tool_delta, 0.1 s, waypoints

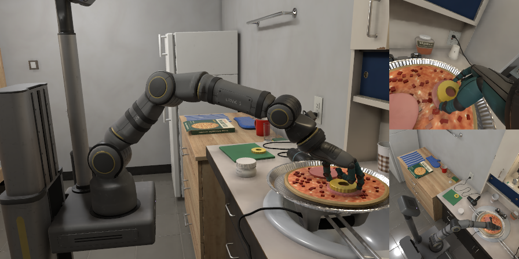R 333 309 701, 32 91 28, 66 0 -75, 37, tips 12 5 104, 13 73 105, 5 37 59. Base. Camera 493, -1 24 97, 100 3 0

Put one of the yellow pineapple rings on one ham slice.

R500500500500500500504t500498500i500504500m500500500 B499500500
